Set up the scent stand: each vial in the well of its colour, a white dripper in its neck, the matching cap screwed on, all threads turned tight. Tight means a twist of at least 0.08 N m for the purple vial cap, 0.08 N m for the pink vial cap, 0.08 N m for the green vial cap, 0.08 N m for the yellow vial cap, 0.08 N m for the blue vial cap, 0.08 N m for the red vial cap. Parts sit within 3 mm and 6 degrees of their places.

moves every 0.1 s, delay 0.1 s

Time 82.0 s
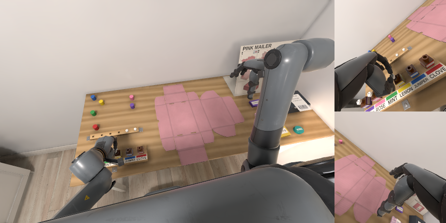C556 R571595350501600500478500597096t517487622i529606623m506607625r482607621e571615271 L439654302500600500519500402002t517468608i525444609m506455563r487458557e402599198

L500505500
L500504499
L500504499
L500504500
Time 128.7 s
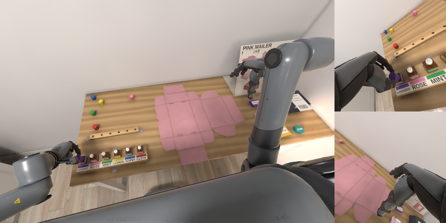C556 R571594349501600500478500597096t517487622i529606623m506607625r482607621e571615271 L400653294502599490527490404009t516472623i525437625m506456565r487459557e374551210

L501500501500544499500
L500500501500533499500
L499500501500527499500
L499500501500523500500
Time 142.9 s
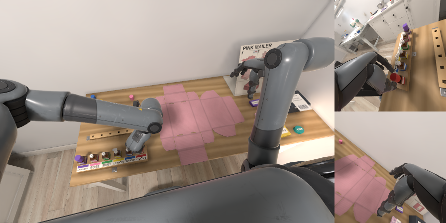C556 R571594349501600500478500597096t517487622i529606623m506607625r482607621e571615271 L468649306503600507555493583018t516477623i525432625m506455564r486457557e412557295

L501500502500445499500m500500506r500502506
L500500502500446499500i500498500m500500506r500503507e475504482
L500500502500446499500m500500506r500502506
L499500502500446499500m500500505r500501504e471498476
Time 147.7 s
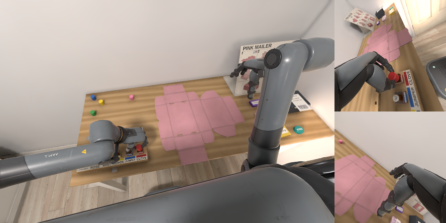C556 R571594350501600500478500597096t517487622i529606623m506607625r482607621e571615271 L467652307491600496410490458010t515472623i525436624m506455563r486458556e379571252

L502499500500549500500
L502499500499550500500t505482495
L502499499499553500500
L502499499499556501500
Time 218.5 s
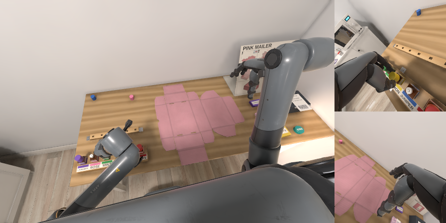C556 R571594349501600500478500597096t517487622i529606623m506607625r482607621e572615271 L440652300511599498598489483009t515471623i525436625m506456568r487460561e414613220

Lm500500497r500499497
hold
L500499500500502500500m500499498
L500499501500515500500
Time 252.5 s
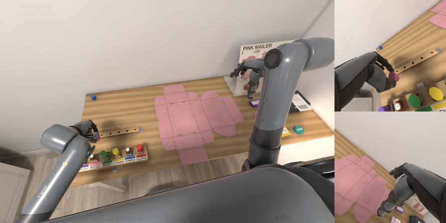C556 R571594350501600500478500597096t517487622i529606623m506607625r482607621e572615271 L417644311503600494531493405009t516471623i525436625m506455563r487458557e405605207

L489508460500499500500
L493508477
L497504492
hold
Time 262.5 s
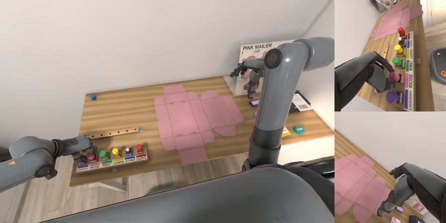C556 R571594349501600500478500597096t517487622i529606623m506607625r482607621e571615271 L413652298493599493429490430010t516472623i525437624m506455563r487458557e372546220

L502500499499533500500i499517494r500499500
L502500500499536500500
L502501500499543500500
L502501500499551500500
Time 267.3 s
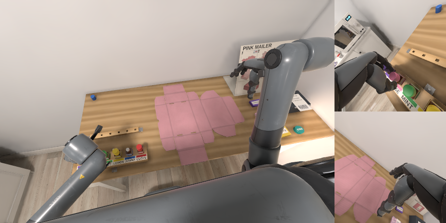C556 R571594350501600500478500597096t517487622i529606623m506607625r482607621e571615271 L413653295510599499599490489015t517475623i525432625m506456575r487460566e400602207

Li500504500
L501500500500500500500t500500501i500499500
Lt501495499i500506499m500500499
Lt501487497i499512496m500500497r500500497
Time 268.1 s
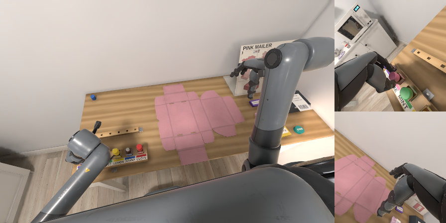C556 R571594349501600500478500597096t517487622i529606623m506607625r482607621e572615271 L414652295510599499599490500009t515471623i525436624m506456572r487460563e405606210

L500500501500528500500t503491498i499510497m500500497r500500497
L499500501500542500500t503494499i499508498m500500497r500500497e465462481
L498500501500552500500t503492499m500500497
L499500501500557499500t503489497i499511497m500500497r500499497
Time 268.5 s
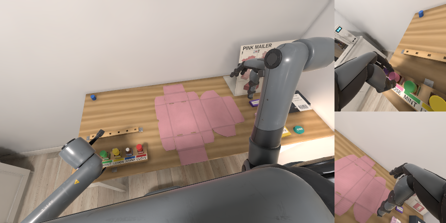C556 R571594350501600500478500597096t517487622i529606623m506607625r482607621e571615271 L413653296508600495589490455010t516472623i525436624m506456568r487459560e396597206

L500500502500559499500t502487496i499513496m500500497e462435492
L500501502500557499500t502485496i499515495m500500497
L500500502500555499500t502484495i498517494m500499498r500499499
L501500502500549499500t503483495i498519493
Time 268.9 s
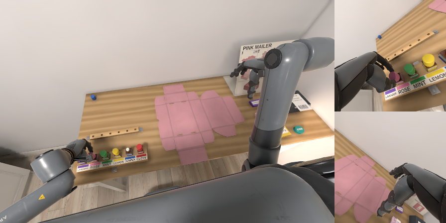C556 R571594350501600500478500597096t517487622i529606623m506607625r482607621e572615271 L413653297502599490524490403009t516471623i525435625m506456564r487458557e380571202

L501500501500543499500r500499499
L500500501500540499500t504483495
L499500501500538500500
L499500501500534500500
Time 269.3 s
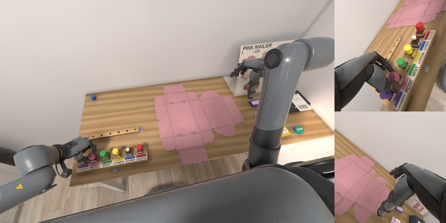C556 R571594350501600500478500597096t517487622i529606623m506607625r482607621e572615271 L413652297496600491461490409009t515471623i525436624m506455564r486457556e373553212

L499500501499531500500
L500500501499530500500t504485496i499515495
L501500500500530500500t504483495i498517494
L502500499500532500500i498518494
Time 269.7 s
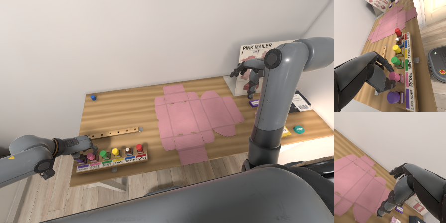C556 R571594349501600500478500597096t517487622i529606623m506607625r482607621e571615271 L413653298493600494424490436009t516471623i525436624m506455564r486457556e371545223

L502500500499535500500
L502500500499542500500
L502500499499550500500e501518524
L502500499499556500500
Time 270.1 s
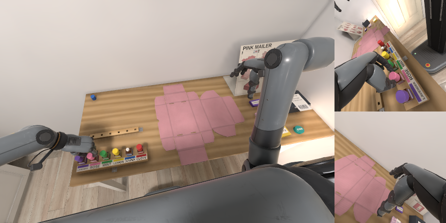C556 R571594350501600500478500597096t517487622i529606623m506607625r482607621e572615271 L414652298491600499401491487009t516471623i525436625m506455564r486457556e371549230

L502500499499558501500
L502500499499559501500
L501500498499559501500e508516531
L500500498500559501500
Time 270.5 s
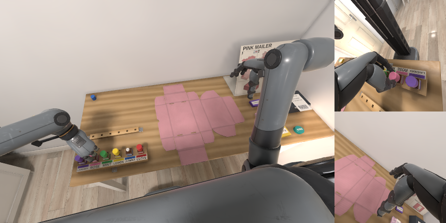C556 R571594349501600500478500597096t517487622i529606623m506607625r482607621e572615271 L415653297494600506426492566009t516471623i525436625m506455564r486457556e373557242

L500500498500559501500
L500501498500559501500e507506520
L499500499500559501500
L499500499500553501500t505482495e504500512
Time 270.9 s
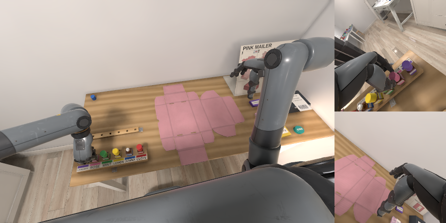C556 R571594350501600500478500597096t517487622i529606623m506607625r482607621e572615271 L415653296502600509503491600009t516471623i525436625m506455564r486457556e376561252

L499500500500544501500t505483495
L500500500501529501500t502492498i499509497
Lt499500500i500500501
L500498500500494500500t499501500i500499500
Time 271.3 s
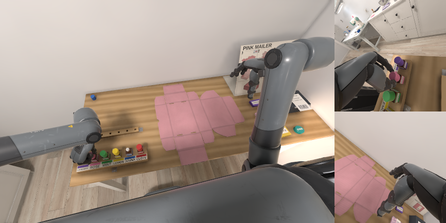C556 R571594350501600500478500597096t517487622i529606623m506607625r482607621e572615271 L415653296506600507555491583010t516472623i525436625m506455564r486457556e377560255

L501494501500478500500t500501500i500498500
L501492502500464500500t500502500i500498499
L501493502500453500500t500503500i500497500
L501495502500448500500i500497500
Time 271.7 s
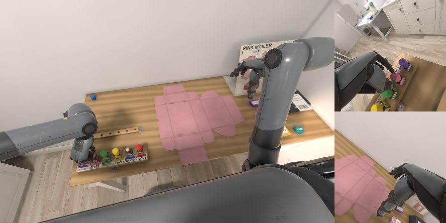C556 R571594349501600500478500597096t517487622i529606623m506607625r482607621e571615271 L415650296503600509519491598013t515474623i525433625m506455564r486457556e376560254

L500498502500446500500e494491486
L500500502500446500500t501502500m500501505r500501504
L499500502500447500500i500499500m500502507r500502506
L499500501500447500500m500502507r500502508
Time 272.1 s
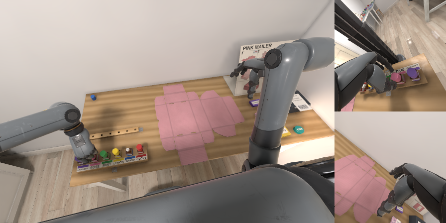C556 R571594350501600500478500597096t517487622i529606623m506607625r482607621e572615271 L415650297495600507443491582017t516476623i526431625m506456566r487458558e374557248

L498500501501447500500t501501500m500500506r500501506
L498500501501447499500m500499505r500500504
L498500501501446499500e496477474
L498500501501447500500r500500501
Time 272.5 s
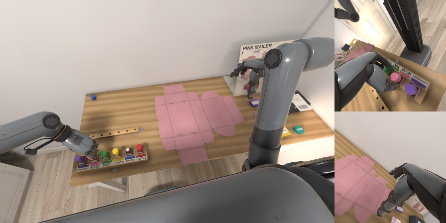C556 R571594350501600500478500597096t517487622i529606623m506607625r482607621e572615271 L415650298491600501402491516018t517477623i526430625m506456574r487459565e372552237

L497500500501448500500r500500501
L498500499500454500500
L499500499501463500500
L499500499501468500500
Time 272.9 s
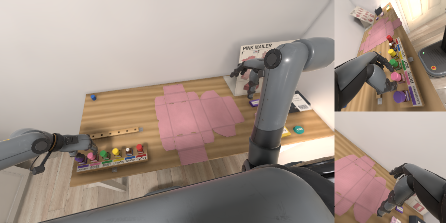C556 R571594350501600500478500597096t517487622i529606623m506607625r482607621e571615271 L413650298492599493416489447018t517477623i526430625m506456575r487459566e371543227

L500500498501470500500e501501480
L501500499501470500500
L501500498501470500500
L500500499501469500500e502517479
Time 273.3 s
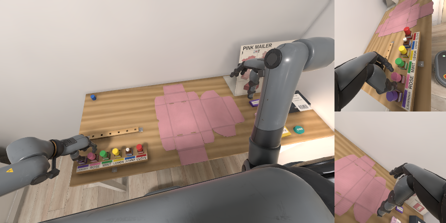C556 R571594350501600500478500597096t517487622i529606623m506607625r482607621e572615271 L413650297495599491448489415018t517477623i526430625m506456575r487459566e372543220

L500501498500464500500
L499501498500454500500
L499500499501448500500
L499500498501446500500
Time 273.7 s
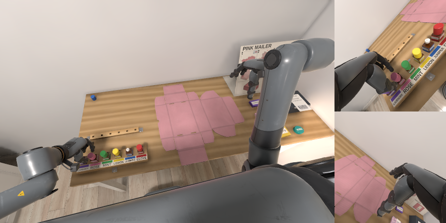C556 R571595350501600500478500597096t517487622i529606623m506607625r482607621e572615270 L413650297501599489504489401018t517477623i526430625m506456575r487459566e374553211

L500501498501446501500
L502505498500446501500e523566498
L503507498500447500500e528564508
L503508499499447500500e534562515
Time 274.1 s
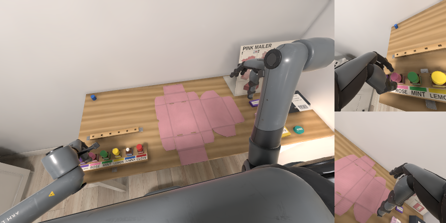C556 R571594350501600500478500597096t517487622i529606623m506607625r482607621e572615271 L413651296508599494575490434018t517477623i526430625m506456575r487459566e381576206

L504506499499451500500t500496500i500505500e535553518
L505504499499459500500e532542519
L504501499499473501500i500505500
L503500500499488500500t500497500i500505500
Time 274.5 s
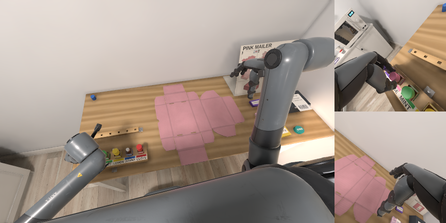C556 R571594349501600500478500597096t517487622i529606623m506607625r482607621e571615271 L413653295511599500599489495013t517474623i525434625m506456575r487459567e395598211

Lt500501500i500501500
Lt501494499i500507498m500500499r500500499
Lt502486497i499514495m500500497r500500497
Lt502481495i498518493
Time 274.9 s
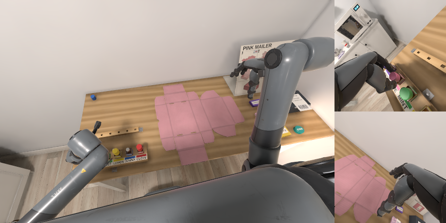C556 R571594350501600500478500597096t517487622i529606623m506607625r482607621e572615271 L414653295511599500599489501012t516474623i525436625m506456574r487459566e398601213

Lm500500497r500500497
L500500501500508500500t502489498i499511497m500500497r500500497
L500500501500523500500t503493499i500508498m500500497
L499501501500538500500m500500497r500500497e470464487
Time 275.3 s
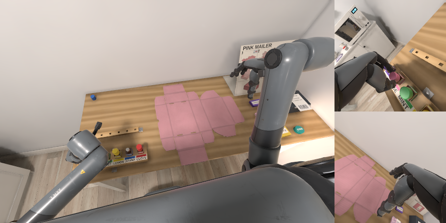C556 R571594349501600500478500597096t517487622i529606623m506607625r482607621e571615271 L414653296510599499599490491010t515472623i525437625m506456570r487459562e397600212

L499501501500550500500m500500497r500500497
L499501501500556499500t502491498i499510497m500500497
L499501502500559499500t501489497i499511496m500500497r500499497e468435492
L500501502500558499500t502487497i499513496m500500497
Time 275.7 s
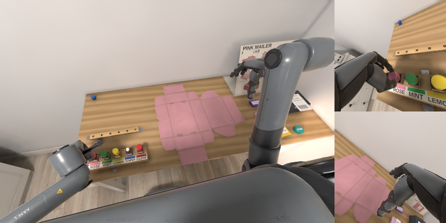C556 R571594350501600500478500597096t517487622i529606623m506607625r482607621e572615271 L413653296507599492567490427010t517473624i525436625m506456567r487459559e383581207

L501501502500558499500t502485496i499515495
L501500502500555499500t503483495i499517494m500499498r500499499
L501501501500549499500t503482494i499519493
L501501501500542499500r500499499
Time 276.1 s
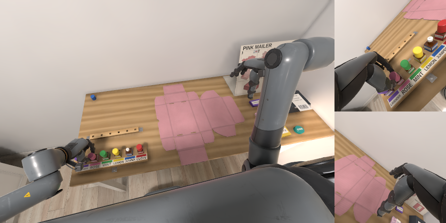C556 R571594350501600500478500597096t517487622i529606623m506607625r482607621e572615271 L413653297499599489491489401009t516472623i525437625m506455564r487458557e374557210

L500500501500536499500
L499500500500532499500t504483495
L500500500500530500500t504485496i499517494
L500500500500529500500t503490498i499512497
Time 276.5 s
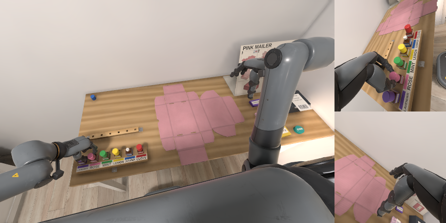C556 R571594349501600500478500597096t517487622i529606623m506607625r482607621e572615271 L413653297495600492442490419009t516471623i525437625m506455563r486457556e372546220

Re499500500 L501500500500529500500t502493499i499508498e499492522
L502500500499529500500t502492498i499510497
L502501500499533501500t502489497i499512496
L502500499499538500500t502487496i499514495
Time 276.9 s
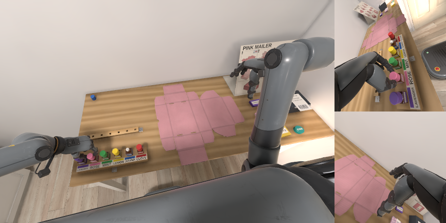C556 R571594349501600500478500597096t517487622i529606623m506607625r482607621e571615271 L413653298492600495413491451010t517472623i525436625m506455563r486457556e371543229

L502500499499545500500t503485496i499516495
L502500499500553500500t503483495i499518493
L502500500500551500500t503482495i498519493
L501500500499543500500
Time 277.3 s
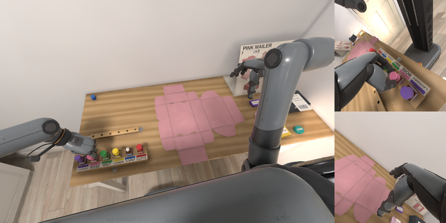C556 R571594350501600500478500597096t517487622i529606623m506607625r482607621e571615271 L415653298492600502402491518010t516472623i525437625m506455563r486457556e372549237

L500500500499527500500
L500500500500512501500t503484495i499516494
Lt503487497i499513496
Lt502493499i499508498
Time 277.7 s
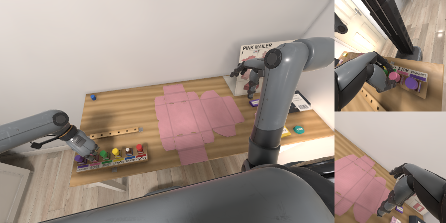C556 R571594349501600500478500597096t517487622i529606623m506607625r482607621e571615271 L415653298493600504413491549010t516472623i525437625m506455563r486457556e373554243

L499500500500500500500t502492498
L500500500500508500500t502489497i499512496e501499506
L500501499500519500500t502488497
L500501499500525500500t502487497i499513496
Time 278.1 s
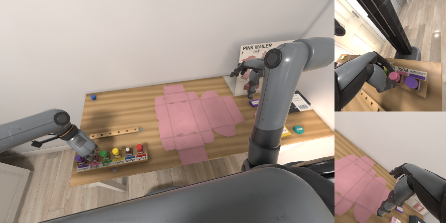C556 R571594350501600500478500597096t517487622i529606623m506607625r482607621e571615271 L415653298493600505418491556010t517472623i525436625m506455563r486457556e373554244

L500500499500527500500
L500500499500525500500t502484496i499516495
L500501499500523500500t501482494i498519493
L499501499500522500500t501479493i498522491
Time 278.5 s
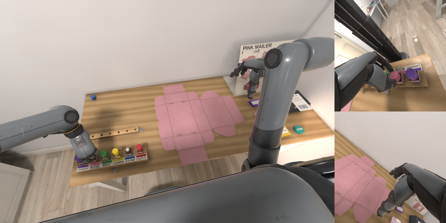C556 R571594350501600500478500597096t517487622i529606623m506607625r482607621e571615271 L415653297496600507445492583010t518472623i525436625m506455563r486457556e374556249

L499500499500521500500t501477492i498524490
L499500499500517500500t502475491i498527488
L499501500500512501500t503475491
L498500500501508501500t504476491
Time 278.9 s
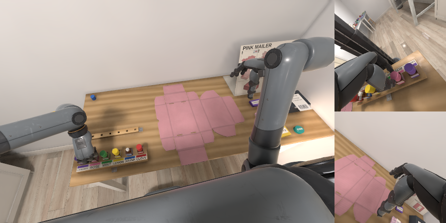C556 R571594350501600500478500597096t517487622i529606623m506607625r482607621e571615271 L416653297499600508469492595007t516470623i525438625m506455563r486457556e375558252

L498500500501507501500i498525488
L497500501500507500500
L497500501500507500500
L496500502501511501500t507481493i498525489e501496505
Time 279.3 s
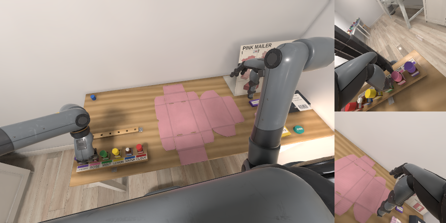C556 R571594350500600500478500597096t517487622i529606623m506607625r482607621e571615271 L416653296500600508480492598000t513462620i525441624m506455563r486457556e376558253

L496500502501517501500
L495499502501520500500
L496499504501520500500t504490496i498521489
L496500505501515500500t504490496
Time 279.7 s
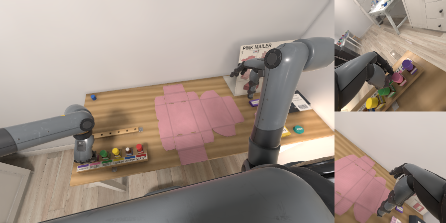C556 R571594350500600501478500597096t517487622i529606623m506607625r482607621e571615272 L416653295502600508505492600000t515452617i524447622m506455563r486457556e376558256

Li498521489
Lt505490496i498522489
Lt502511506i500493502m500501512r500503511
L499501501500500500500t502509506
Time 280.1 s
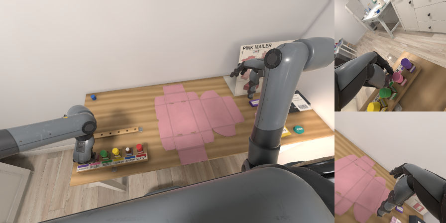C556 R571594350500600501478500597096t517487622i529606623m506607625r482607621e571615272 L416653295503600507515492599000t515452618i524448623m506455564r486457556e376558256

Lt502507505
Lt502503503m500500503
Lt503496498i499509497m500500499r500499499
Lt504486493i498519492m500500497r500500497
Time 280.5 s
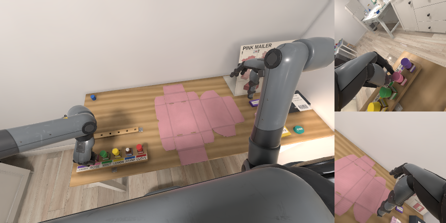C556 R571594350501600500478500597096t517487622i529606623m506607625r482607621e571615271 L416653295503600507516492598000t515456623i525441624m506456575r487460567e377558256

L498501501t505478488i498526487
R498500501 L499500500500500500500t505480490m500500497r500500497
Lm500500497r500500497
L500500502t505484492i498520490m500500497r500500497
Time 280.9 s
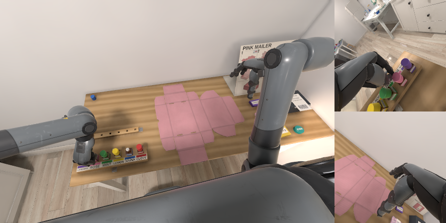C556 R571594350501600500478500597096t517487622i529606623m506607625r482607621e571615271 L416654294503600507516493598000t514451620i524447622m506456572r487460563e377558256

Li498519490m500500497r500500497
Lt505485491m500500497r500500497
L499499504501499500500t505490493i499515492m500500498r500500499
L497499507t502505500i500501499m500501501r500500502
